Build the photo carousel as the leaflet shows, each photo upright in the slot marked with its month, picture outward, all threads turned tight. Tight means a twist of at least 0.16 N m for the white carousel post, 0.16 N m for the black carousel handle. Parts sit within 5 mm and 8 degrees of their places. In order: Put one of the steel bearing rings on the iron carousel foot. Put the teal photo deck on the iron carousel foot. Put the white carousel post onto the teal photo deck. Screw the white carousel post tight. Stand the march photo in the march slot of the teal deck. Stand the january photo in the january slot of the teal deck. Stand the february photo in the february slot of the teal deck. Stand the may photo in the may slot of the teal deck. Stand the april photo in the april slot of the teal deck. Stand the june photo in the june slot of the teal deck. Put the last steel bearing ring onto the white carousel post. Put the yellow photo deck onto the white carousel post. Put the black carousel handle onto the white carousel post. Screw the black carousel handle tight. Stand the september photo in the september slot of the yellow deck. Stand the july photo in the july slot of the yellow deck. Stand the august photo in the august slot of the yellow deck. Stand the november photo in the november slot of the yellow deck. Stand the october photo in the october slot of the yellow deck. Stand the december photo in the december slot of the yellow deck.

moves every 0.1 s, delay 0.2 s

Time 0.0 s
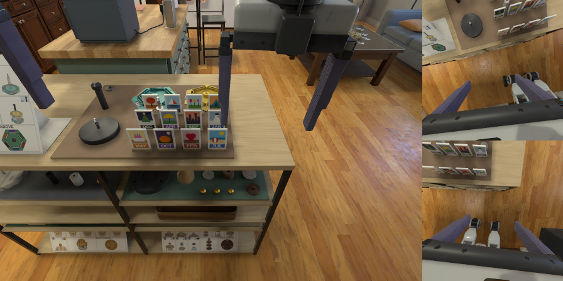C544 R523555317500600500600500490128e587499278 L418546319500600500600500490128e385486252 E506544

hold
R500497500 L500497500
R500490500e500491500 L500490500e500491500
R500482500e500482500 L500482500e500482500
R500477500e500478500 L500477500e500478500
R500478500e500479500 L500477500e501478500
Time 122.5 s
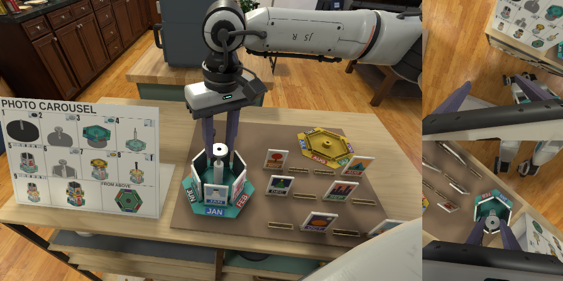C544 R505591333500600500408500460041e579527323 L382545262500600500590500544128e390486188 E474544

R500513500e500501500
R500516500
R500516500
R500515500
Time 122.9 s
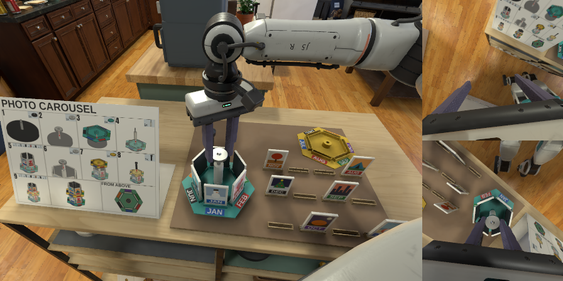C544 R505596333500600500408500460041e579528323 L382545262500600500590500544128e390486188 E474544

R500510500
hold
R500501500
hold
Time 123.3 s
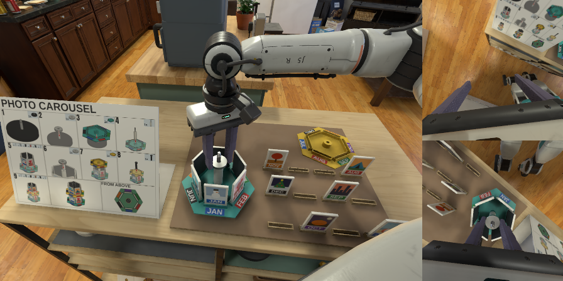C544 R505601333500600500408500460041e579530323 L382545262500600500590500544128e390486188 E474544

hold
R500500500500500500511
hold
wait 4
R500493500
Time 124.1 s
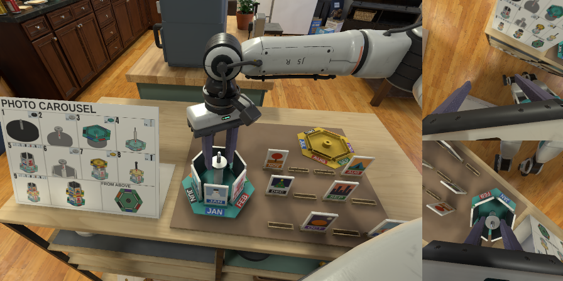C544 R505601333500600500408500460052e579530323 L382545262500600500590500544128e390486188 E474544

R500481500
R505470502
R513462506
R524465511
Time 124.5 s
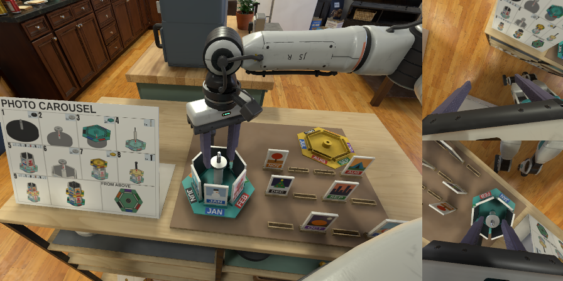C544 R506594333500600500408500460052e580527322 L382545262500600500590500544128e390486188 E474544

R536476517
R544490521500500499497
R547502522
R548510522e531507483
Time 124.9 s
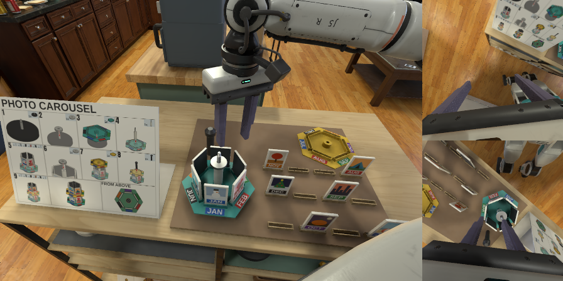C544 R518583339500600500408500460052e591525318 L382545262500600500590500544128e390486188 E474544

R548515522e529507482
R546518522500500500500
R545521522500500500497
R545522522500500500496
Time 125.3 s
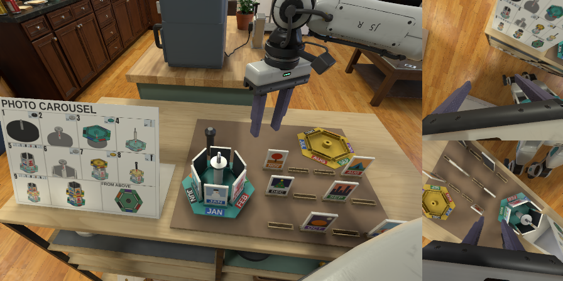C544 R541589350500600500408500460049e604529310 L382545262500600500590500544128e390486188 E474544

R545523521
R544524521
R544525521
R544524521
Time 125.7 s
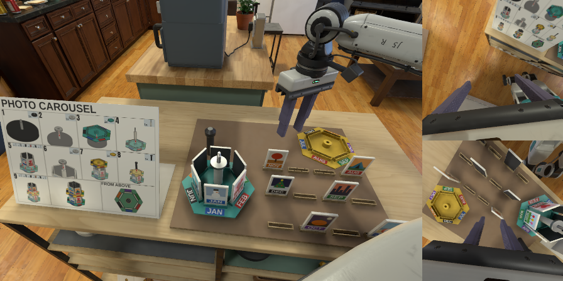C544 R559598358499600499408499460045e611534304 L382545262500600500590500544128e390486188 E474544

R544524521
R544524521
R544524521
R542523520e498502503
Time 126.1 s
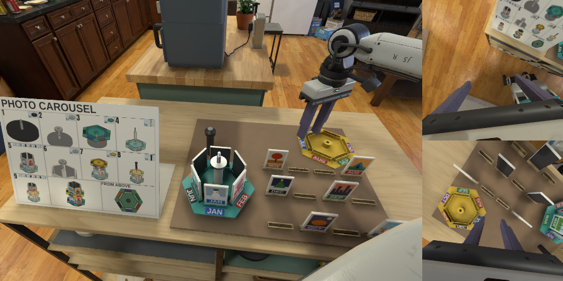C544 R581610369499600499408499460045e614536302 L382545262500600500590500544128e390486188 E474544

R540522519e494501506
R534519518
R527515514501500499500
R517510509
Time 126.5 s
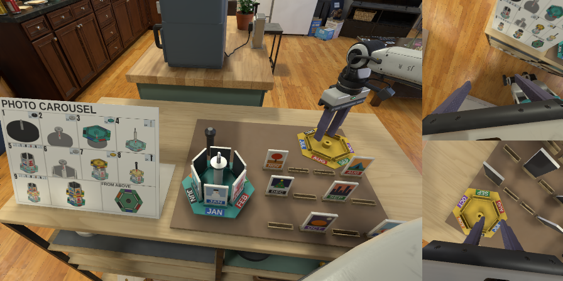C544 R597619376499600499408499460045e611538305 L382546262500600500590500544128e390486188 E474544

R507504504
hold
hold
hold
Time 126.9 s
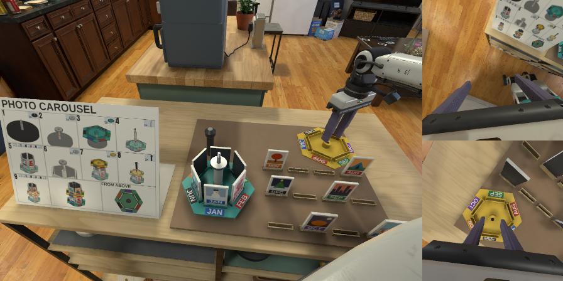C544 R604623379500600500408500460045e609539306 L382546262500600500590500544128e390486188 E474544

R499511501
R498522501
R498523501
R500518500
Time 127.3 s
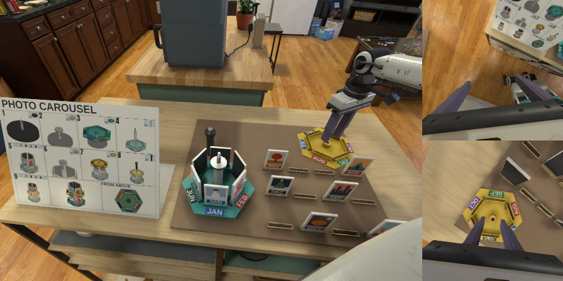C544 R603628379500600500408500460045e608541307 L382546262500600500590500544128e390486188 E474544

R500510500
hold
hold
hold
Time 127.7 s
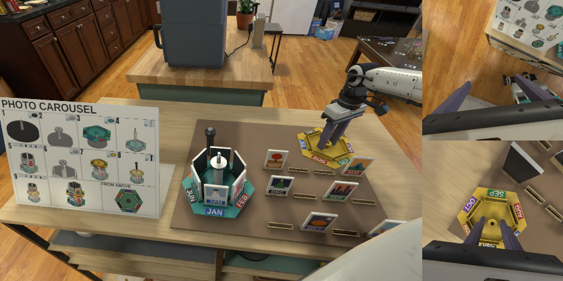C544 R603633380500600500408500460045e607543308 L382546262500600500590500544128e390486188 E474544

R500500500500500500460
R500500500500500500460
R500500500500500500460
hold
R500500500500500500473
hold
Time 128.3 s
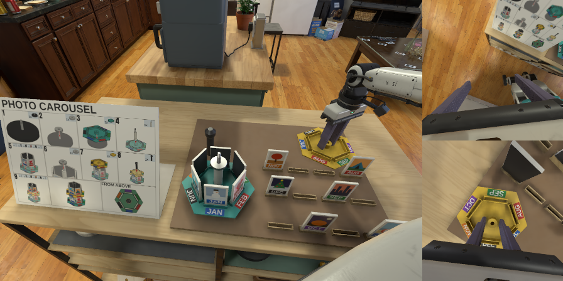C544 R603633380500600500408500460027e607543308 L382546262500600500590500544128e390486188 E474544

R500497500
R500492500
R499483499
R496474498
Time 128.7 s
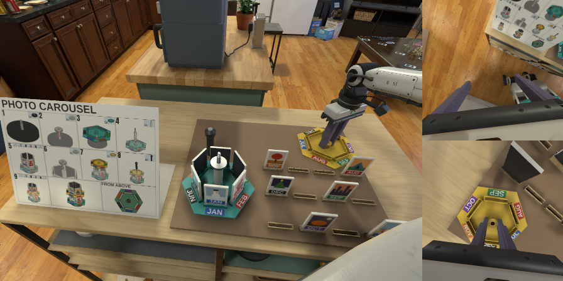C544 R603630379500600500408500460027e607542308 L382546262500600500590500544128e390486187 E474544

R487466494500498500500
R475461488500493500500
R465460483500488500500
R458464480499482501500
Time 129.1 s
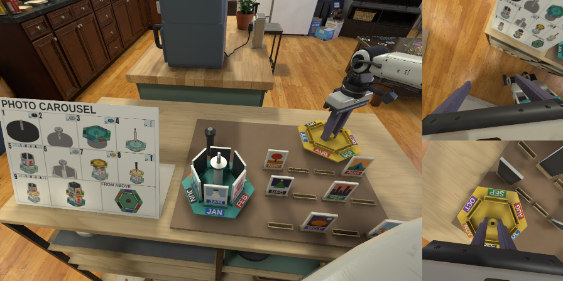C544 R595615376501600501411501454027e612538303 L382546262500600500590500544128e390486188 E474544

R453469478499476501500
R451474476499472500500
R450477476499471500500
R448479476499470500500e492492508
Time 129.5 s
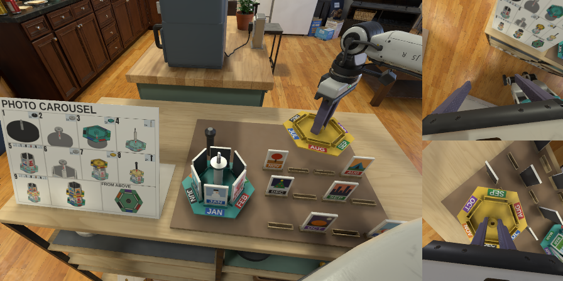C544 R575602366501600501435501424027e614535301 L382546262500600500590500544128e390486188 E474544

R447480475499469501500e489490510
R447482475499470501500
R447483475499470500500
R446484475499470500500
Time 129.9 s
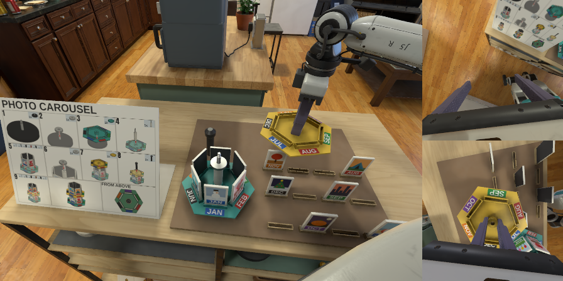C544 R551593355500600501475501403027e610531305 L382545262500600500590500544128e390486188 E474544

R447485475499471500500
R447486474499471500500
R447487475500474501500
R448488475500480501500e465489518
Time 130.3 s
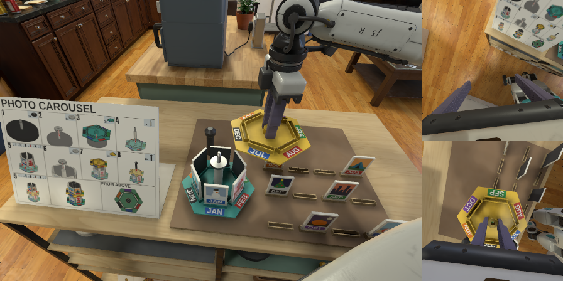C544 R531587345501600501515500401027e598528314 L382545262500600500590500544128e390486188 E474544

R452492477499486500500e464488516
R458497480499492500500
R469503486500496501500
R482510492
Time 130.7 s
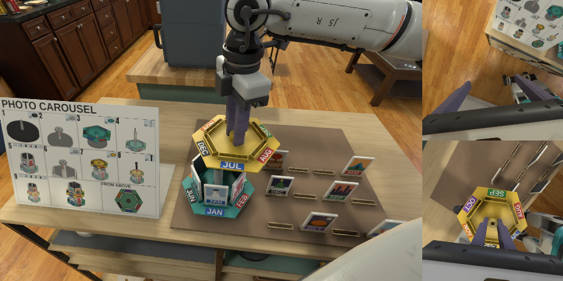C544 R508584334501600500538500408027e583524321 L382546262500600500590500544128e390486188 E474544

R493511496
R498505499
hold
hold
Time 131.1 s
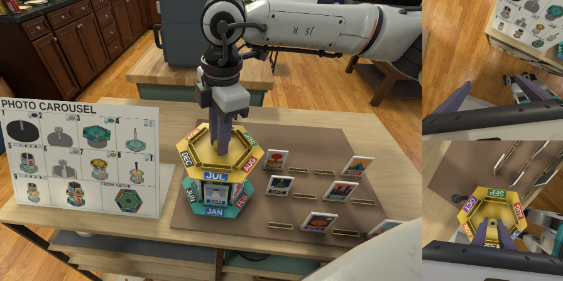C544 R505587333500600500539500408027e579525323 L382546262500600500590500544128e390486188 E474544

R500503500
R500506500
R501508500499499500500
R501508500
R500511500
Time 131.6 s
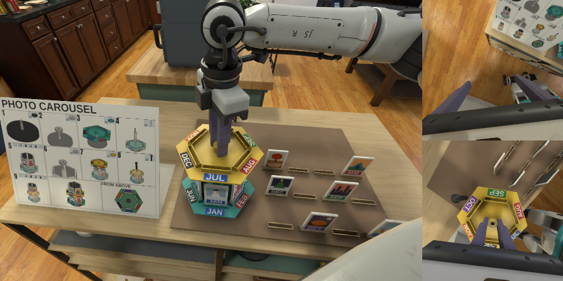C544 R505589333500600500539500408027e579526323 L382546262500600500590500544128e390486188 E474544

R499514500
R500516500
R500515500
R500509500
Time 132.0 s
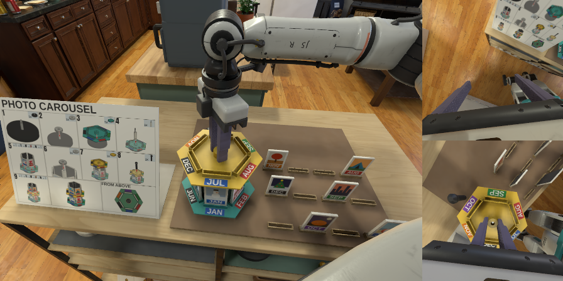C544 R505595333500600499540499408027e579529323 L382546262500600500590500544128e390486188 E474544

hold
hold
hold
R500500500500500500517
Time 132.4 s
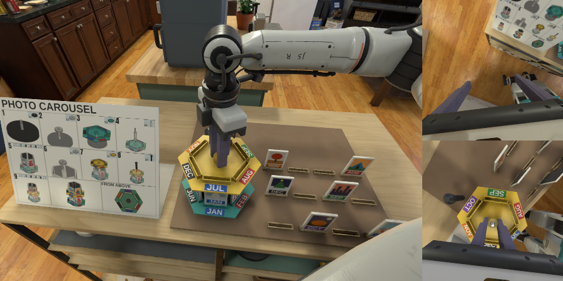C544 R505598333500600500540500408027e579530323 L382546262500600500590500544128e390486188 E474544

hold
hold
hold
R500498500
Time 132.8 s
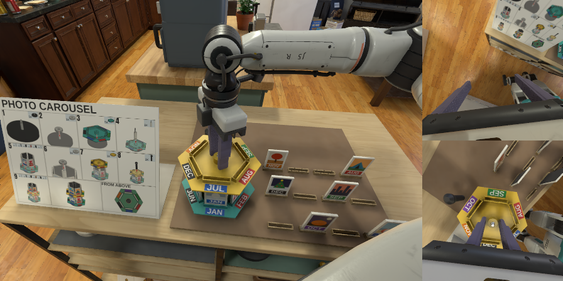C544 R505598333500600500540500408044e579530323 L382546262500600500590500544128e390486188 E474544

R500490500
R500480501
R500475505500498500500
R498475512500494500503
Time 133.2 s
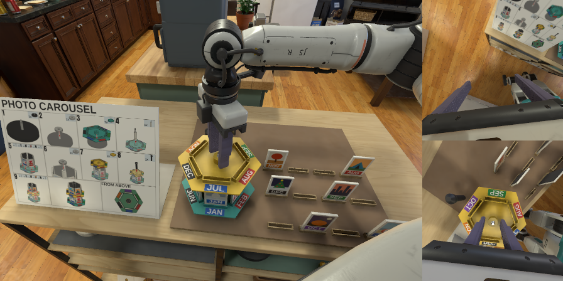C544 R505594333500600500540500408044e579528323 L382546262500600500590500544128e390486188 E474544

R497484522500484500500
R496495532500474500505e490496502
R495504538500466500500
R494510539501461500500
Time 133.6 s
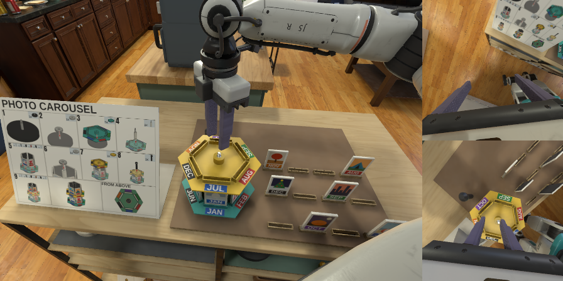C544 R503587345500600499565500424049e576525323 L382545262500600500590500544128e390486188 E474544

R495514538501459500500
R495516538501460500500
R495517536501464500500
R496518533501471500500
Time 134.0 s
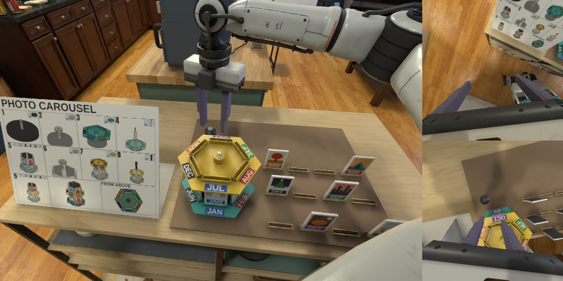C544 R501593361500600499597500475049e568529326 L382545262500600500590500544128e390486188 E474544

R497518525501482500500
R498516517501492500500
R499510508
hold
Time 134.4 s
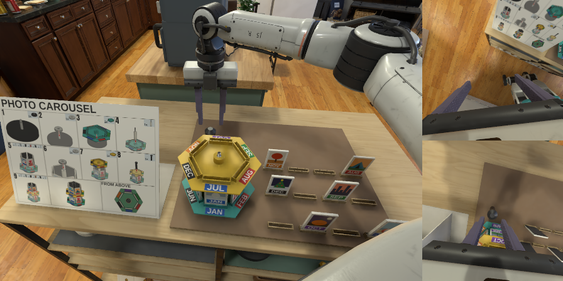C544 R500600371500600499600500498049e560532326 L382545262500600500590500544128e390486188 E474544

hold
R500499501501500500500
R500501501
R500508500
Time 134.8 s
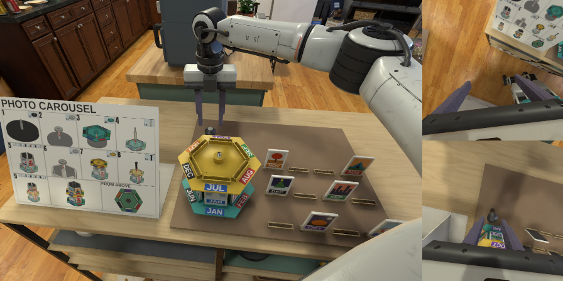C544 R500600371500600500600500498049e560533327 L382545262500600500590500544128e390486188 E474544

R499516500
R499521501
R500522500
R500517500
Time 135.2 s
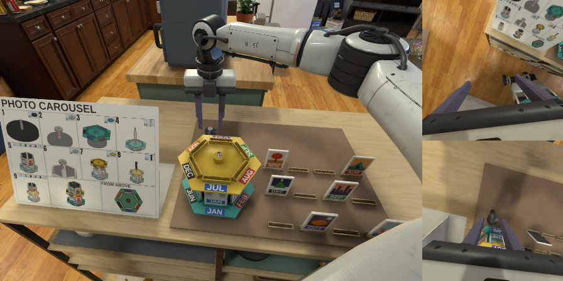C544 R499606371500600500600500498049e560536327 L382545262500600500590500544128e390486188 E474544

R500512500
R500506500
hold
hold
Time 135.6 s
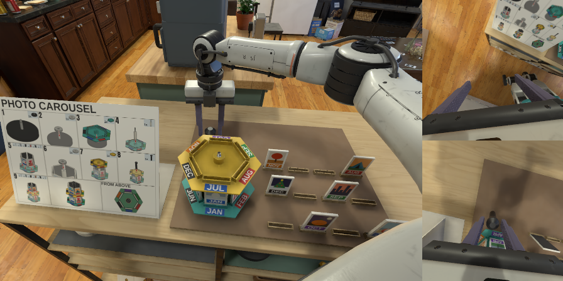C544 R499612371500600500600500498049e559538327 L382545262500600500590500544128e390486188 E474544

R500500500500500500460
R500500500500500500460
R500500500500500500460
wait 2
R500500500500500500465
hold
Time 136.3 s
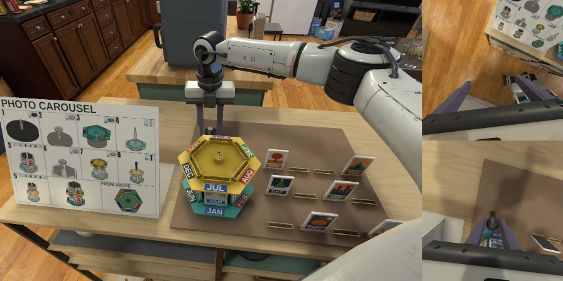C544 R499612371500600500600500498035e560538327 L382545262500600500590500544128e390486188 E474544

R500495500
R500489500
R500481500
R500472499500499500500
R500461497500494500500
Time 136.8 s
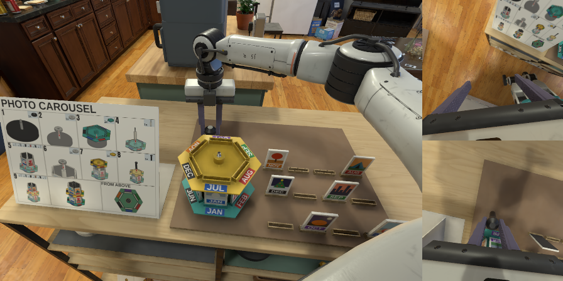C544 R499608371500600500600500498035e560536327 L382545262500600500590500544128e390486188 E474544

R500452494500488500500
R501448490500479500500
R502447485499471500500
R504449478499467500500e508475496
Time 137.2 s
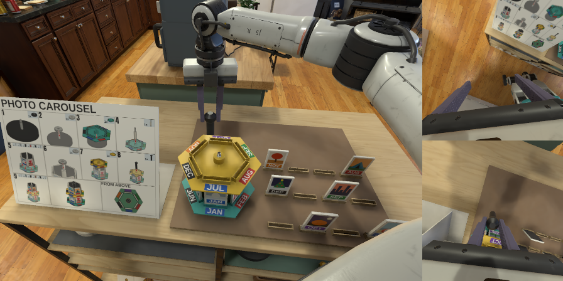C544 R499590369500600501599500512035e562528326 L382545262500600500590500544128e390486188 E474544

R504453471500466499500
R505460463500465499500
R506468456499466500500
R506477453499470500500
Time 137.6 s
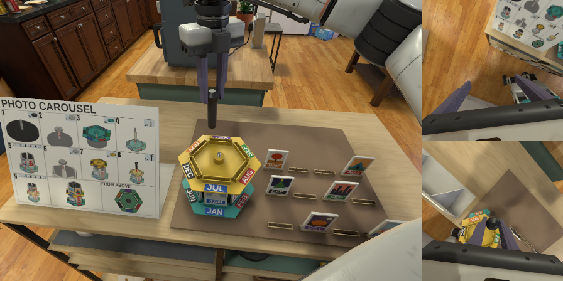C544 R501566356500600501576499565035e567518324 L382545262500600500590500544128e390486188 E474544

R506486453499475499500
R505499462499484499500
R504511473499492500500
R502518485
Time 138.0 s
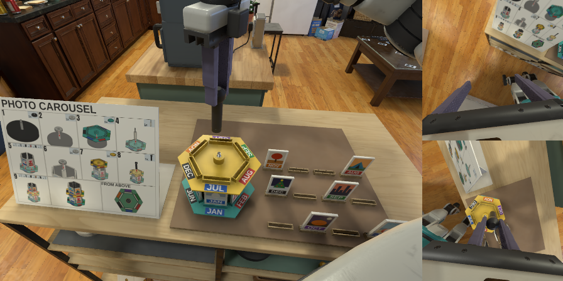C544 R504559339500600502548498587035e574517322 L382545262500600500590500544128e390486188 E474544

R500518494
R499511498
hold
R500500500
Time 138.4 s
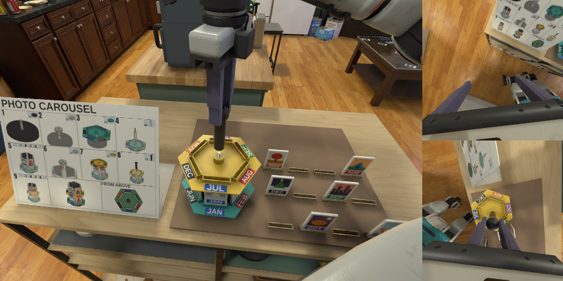C544 R505567333500600501545500589035e576520322 L382545262500600500590500544128e390486188 E474544

Re501496499
hold
hold
R501502500
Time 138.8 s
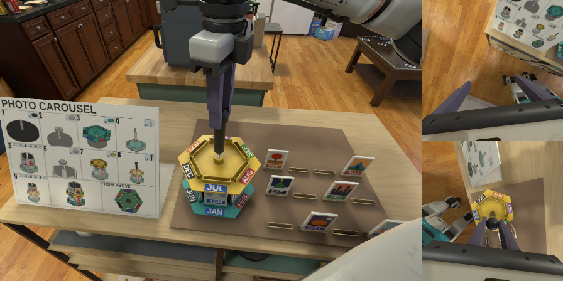C544 R504567333500600501545500589035e576519322 L382546262500600500590500544128e390486188 E474544

R501505501499500500500
R501506501
R500506500
R500506500
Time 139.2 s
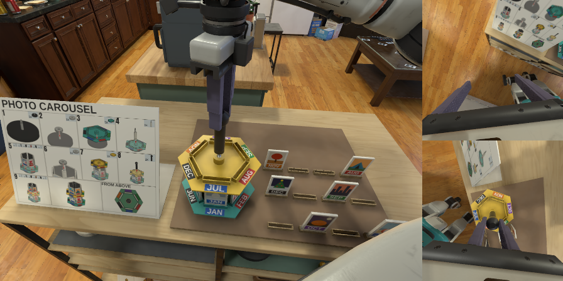C544 R505569333500600500545500589035e577520322 L382546262500600500590500544128e390486188 E474544

R500506500
R500504500
hold
hold
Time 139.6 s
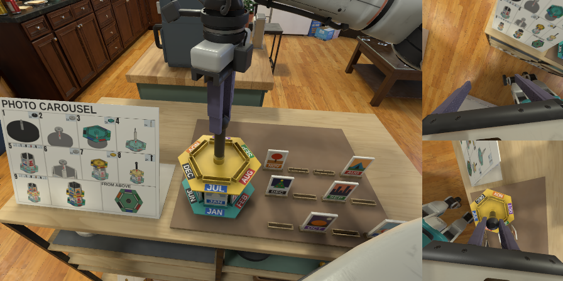C544 R505571333500600500545500589035e577521322 L382546262500600500590500544128e390486188 E474544

R500501501500524500500
R500501500500548499500
R500501500500556499500
R500501500500557500500e501493498
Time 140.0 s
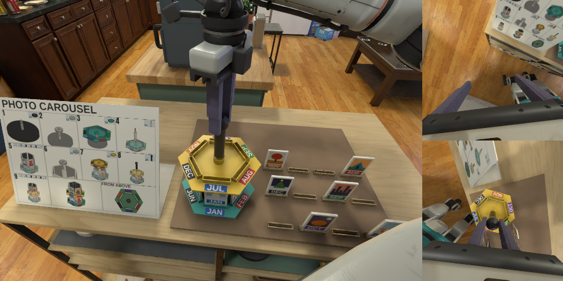C544 R505571333500600500566500575035e577521322 L382546262500600500590500544128e390486188 E474544

R500501500500557500500
R500501500500557500500
R500500500500557500500
R500500500500557500500e500493498
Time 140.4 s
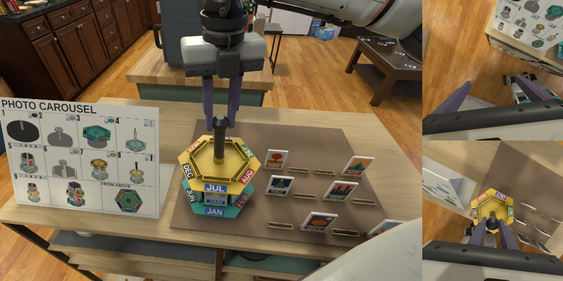C544 R505571333500600500600500498035e577518322 L382546262500600500590500544128e390486188 E474544

R500500500500557500500
R500500500500557500500
R499500501500556500500e500492498
R499500501500556500500
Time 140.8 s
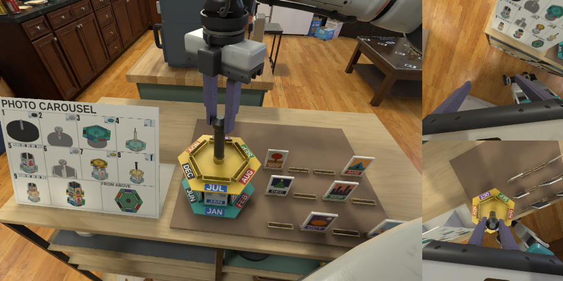C544 R505571333500600500562500422035e578516321 L382545262500600500590500544128e390486188 E474544

R499500500500557500500
R499500501500557500500
R499500501500557500500e500492497
R499500501500557500500
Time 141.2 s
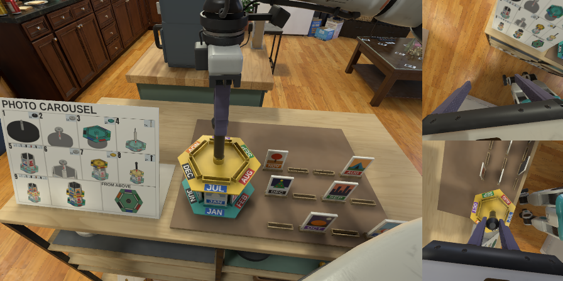C544 R505571333500600500470500405035e578513320 L382546262500600500590500544128e390486188 E474544

R499500501500557500500
R499500501500557500500e500491497
R499500501500557500500
R500500501500557500500
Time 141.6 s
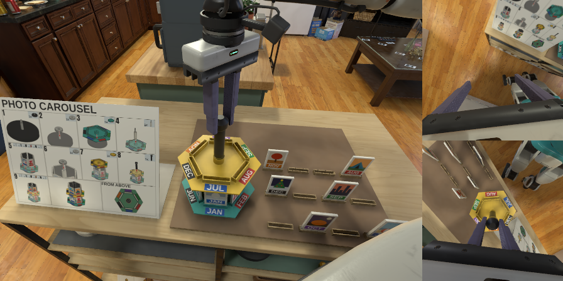C544 R505571333500600500412500452035e578509319 L382546262500600500590500544128e390486188 E474544

R500500501500557500500
R500500501500557500500e499490496
R500500501500557500500
R500500501500557500500
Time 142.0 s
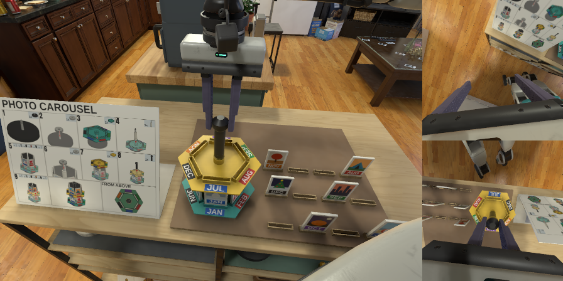C544 R505571333500600500407500537035e578506317 L382546262500600500590500544128e390486188 E474544

R500500501500557499500
R500500501500553499500e497489495
R500500501500533500500
hold
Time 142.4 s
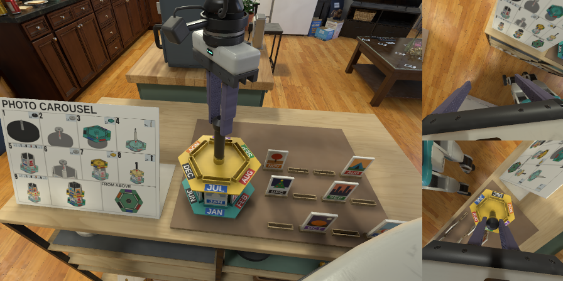C544 R505571333500600500468500595035e578502315 L382546262500600500590500544128e390486188 E474544

hold
hold
R500500501500500500510
R500500501500500500509
hold
